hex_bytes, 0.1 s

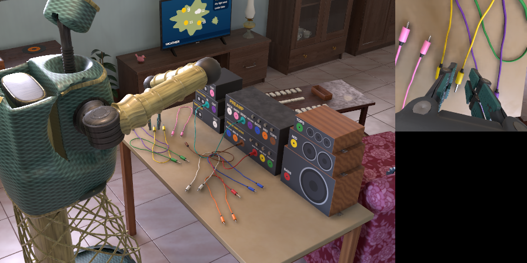R -211 1306 2221, 0 100 -1, -99 0 -13, 30. Base. Camera 1350, 1 52 86, 100 -1 0

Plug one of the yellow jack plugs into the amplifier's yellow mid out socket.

800800800800800800BB6800800800
